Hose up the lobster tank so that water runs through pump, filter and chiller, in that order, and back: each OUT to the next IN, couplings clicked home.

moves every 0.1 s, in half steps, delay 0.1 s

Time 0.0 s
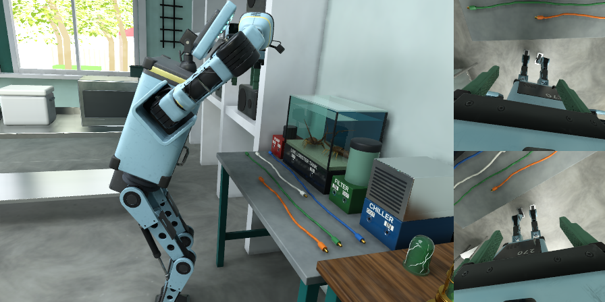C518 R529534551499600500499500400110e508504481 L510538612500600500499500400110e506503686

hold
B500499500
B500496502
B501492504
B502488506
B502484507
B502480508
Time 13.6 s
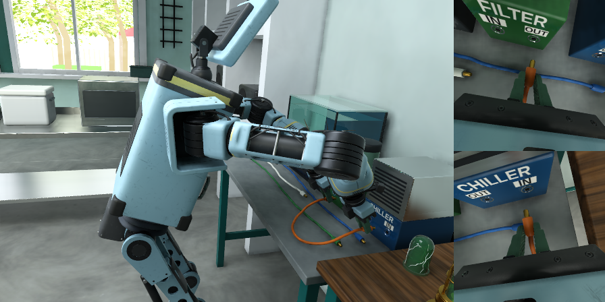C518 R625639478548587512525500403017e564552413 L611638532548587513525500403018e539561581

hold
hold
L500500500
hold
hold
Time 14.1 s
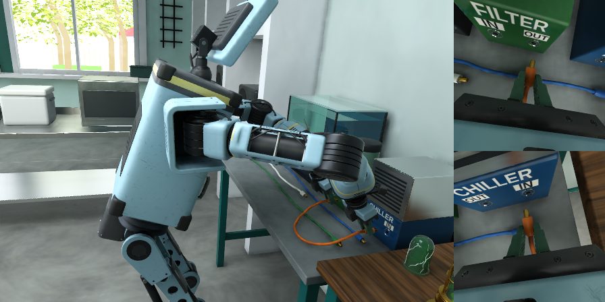C518 R627641479548587512525500403017e565554415 L613640533548587513525500403018e539564579

hold
R520504495 L514502510
R537508491 L530502518
R536508497 L531504514
R526502503 L525502506
R515502506 L517500504
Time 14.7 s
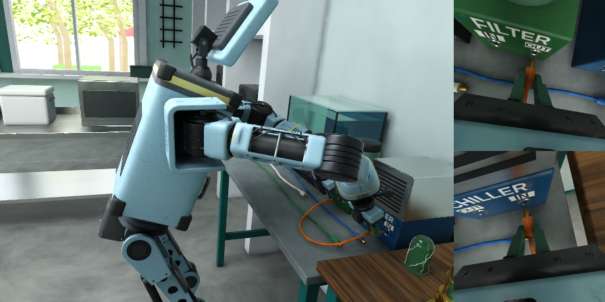C518 R633642478548587512525500403017e566555418 L618641535548587513525500403018e539566578

R512504503 L513502505
R512504503 L512504503
R514502503 L512504503
R514500503 L514500503
R515500506 L515500504
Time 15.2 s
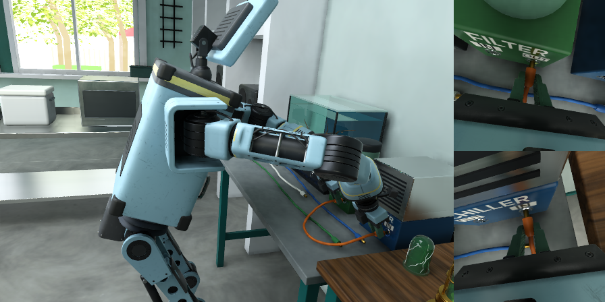C518 R636643479548587512525500403017e567557421 L622641536548587513525500403018e539568574

R513500505 L514500503
hold
hold
hold
R513500505 L514500503
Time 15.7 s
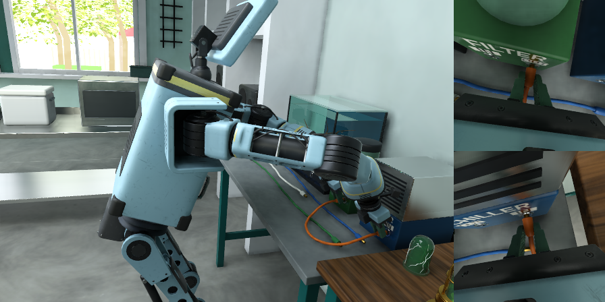C518 R638643479548587512525500403017e567557422 L624641537548587513526500403018e539568573

R523502508 L523500506
R529502509 L529502507
R532500510 L530502510
R532500510 L529502509
hold
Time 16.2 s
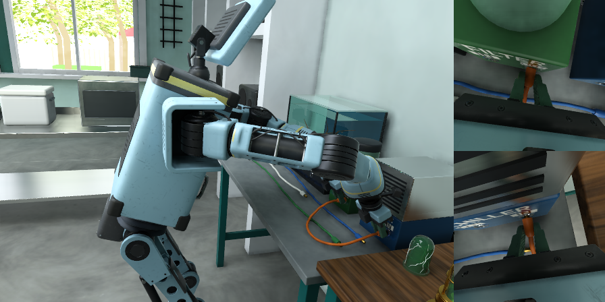C518 R639643480546588511525500403017e568558425 L625641537547587513526500403018e538570570

hold
R509502504503498495500 L512502503e501490504
R500502502 L500502500
R496502501 L496502499
R494502500 L494502498
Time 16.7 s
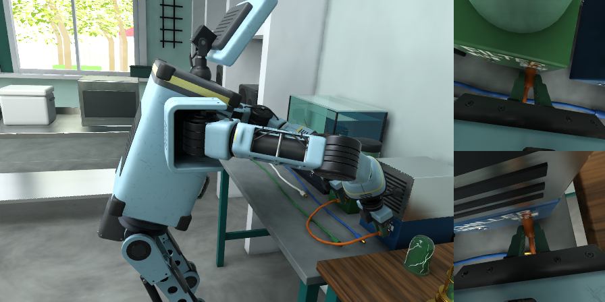C518 R640643480548587512525500403017e568557423 L625641537548587513526500403018e539568571

hold
hold
R495502503499498502519 L496500499499500502519
hold
R496500501500500500500
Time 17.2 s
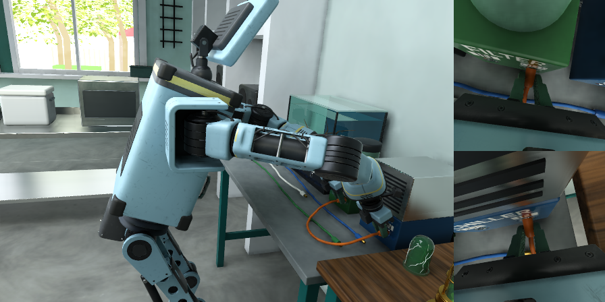C518 R639643480548587513525500403021e568557423 L625641537549587512525500403024e539568572

L500498502
hold
hold
R498496500 L500496500
R494478499 L496478499
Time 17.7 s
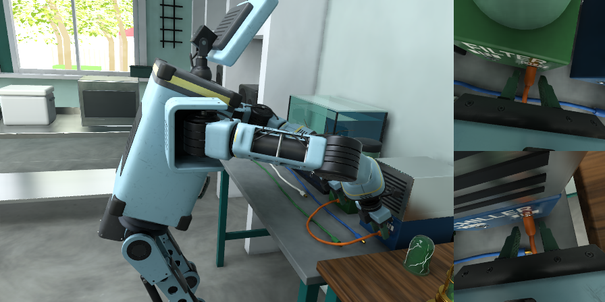C518 R639643480548587513525500403036e567557422 L625641537548587512525500403037e539568573

R490458498 L490458499
R482446497 L480446507
R473448499 L466448518
R464456503e490466477 L452458533e492448570
R458472504 L441472543500498500500
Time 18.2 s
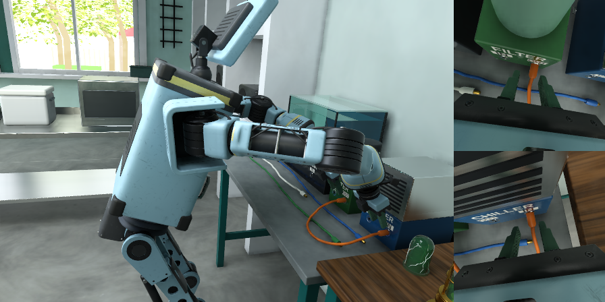C518 R634631480549586513525500403036e566551417 L619629539549586512525500403037e539560581

R465486501500506500500 L450486543500492500500
R477496500500516502500 L464496536500484502500
R485498500500524500500 L470500536500474502500
R485500500500532500500 L472500538500468500500
R483500502500536500500 L471500542500464500500
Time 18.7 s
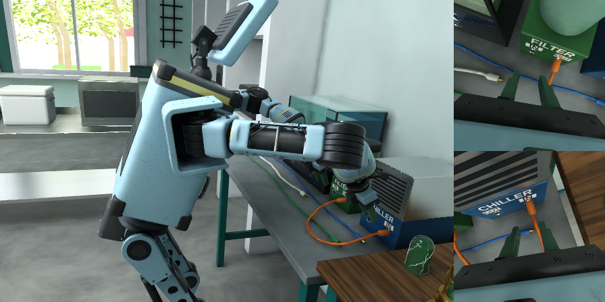C518 R627628480550586506512500401036e565547415 L607626550546587519539500408037e536553595

R483500502500536500500 L470500544500464500500e498492510
R483500502500536502500 L470500546500462500500
R483500502500536502500 L472500544500462500500
R485502502500536500500 L472502544501462502500
R484502504500536500500 L472502544501462502500
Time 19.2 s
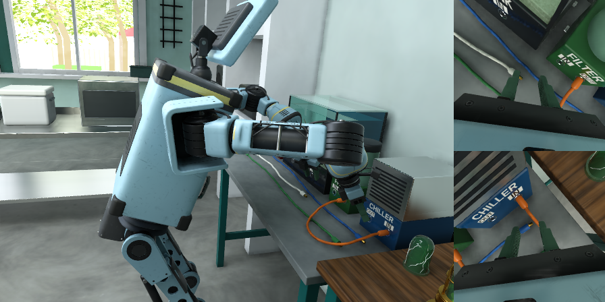C518 R622628480549587489477500403036e567548421 L599626562537586534569499427037e534551600

R484500504500536500500 L474500545500464500500
R484500504500538500500e507498535 L474500545500464500500e494496515
R484502506500536500500 L476500545500462500500
R484500506500536500500 L476500545500462500500
R482502506500536502500 L474502545500462500500
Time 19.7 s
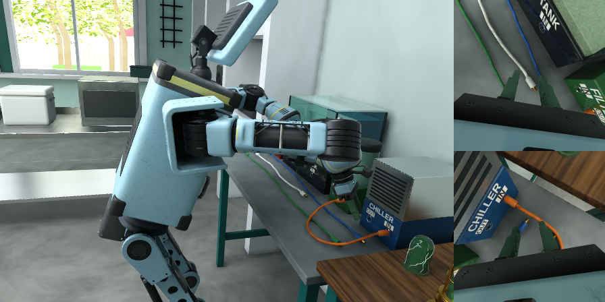C518 R617628482542586473445500416036e569548430 L592626575522587545590500456037e533552604

R483502508500536502500 L474500545500462500500
R483502508500536500500 L476502545500464500500
R484502506500536500500 L476502545500464500500e492500516
R483500508500536500500 L474502543502464500500e492498514
R483500508500538500500 L476500543502462500500e492502514
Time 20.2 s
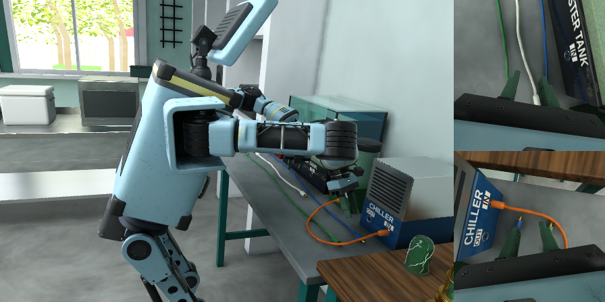C518 R612628484529587459418500443036e571551440 L585627588504587550600500493037e529553610

R483502510500536500500 L476502543500462500500e489506520
R485502511500534500500 L477500542500464500500e489504520
R488502507500530500500 L478502536500470500500
R490500506500522500500 L485500527500478500500
R493500502500512502500 L492500514500488500500
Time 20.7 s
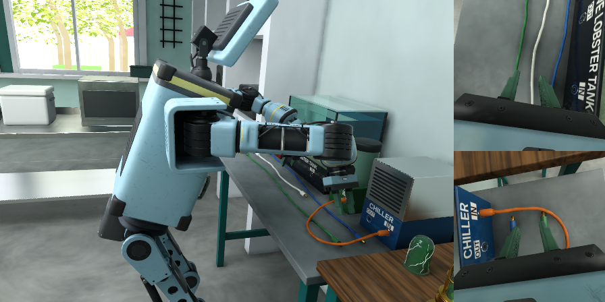C518 R609629486515587452405500470036e571554446 L579627599488587549597500524037e527554615

L497500503500496500500
R500502500500500500500
hold
hold
B500502500
B500505500
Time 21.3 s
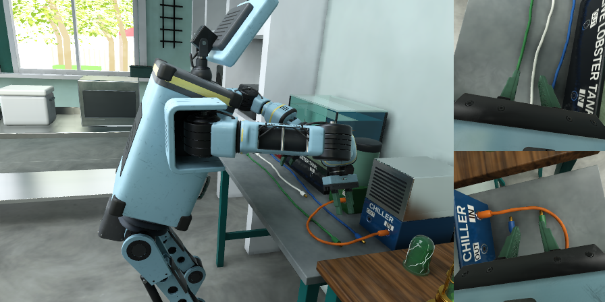C518 R608629486514587452404500471036e571554446 L579627599487587548597500526037e526554616

B500508500
B500511500
B500515500
B500518500
B501521500
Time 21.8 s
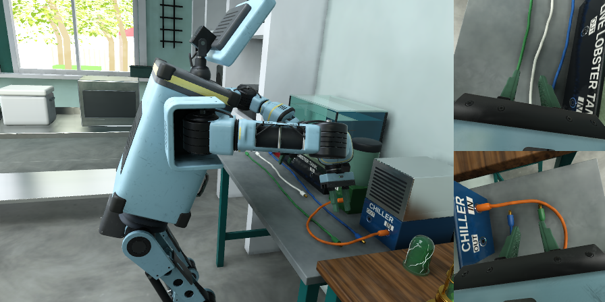C518 R607629492514587452404500471036e570554451 L577627605487587548597500525037e525554620

B501523500
B500526500
B500529499
B501531499
B501532500
